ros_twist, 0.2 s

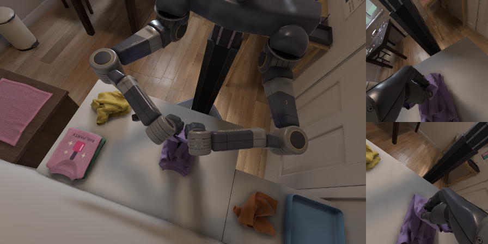R 419 -78 924, 15 0 -99, -99 2 -15, 1, tips 16 37 126, 22 53 126, 4 53 127, -13 47 122, -27 49 109. L 409 49 925, 15 4 -99, 95 25 16, 2, tips 15 -37 125, 21 -53 126, 4 -54 127, -13 -47 122, -28 -49 109. Base. Camera 657 34 1615, -41 -9 -91, -37 92 7

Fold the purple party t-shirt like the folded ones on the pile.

right_twist: {linear: {x: 0.086, y: 0.014, z: -0.060}, angular: {x: -0.01, y: 0.11, z: 0.00}}
right_gripper: {position: 0.000}
right_thumb: {thumb_x: 0.000, thumb_y: 0.000, thumb_z: 0.000}
right_index: {index_x: 0.000, index_y: 0.000, index_z: 0.000}
right_middle: {middle_x: 0.000, middle_y: 0.000, middle_z: 0.000}
right_ring: {ring_x: 0.000, ring_y: 0.000, ring_z: 0.000}
right_little: {little_x: 0.000, little_y: 0.000, little_z: 0.000}
left_twist: {linear: {x: 0.084, y: 0.013, z: -0.059}, angular: {x: -0.01, y: 0.10, z: 0.00}}
left_gripper: {position: 0.000}
left_thumb: {thumb_x: 0.000, thumb_y: 0.000, thumb_z: 0.000}
left_index: {index_x: 0.000, index_y: 0.000, index_z: 0.000}
left_middle: {middle_x: 0.000, middle_y: 0.000, middle_z: 0.000}
left_ring: {ring_x: 0.000, ring_y: 0.000, ring_z: 0.000}
left_little: {little_x: 0.000, little_y: 0.000, little_z: 0.000}
cmd_vel: {linear: {x: 0.000, y: 0.000}, angular: {z: 0.00}}
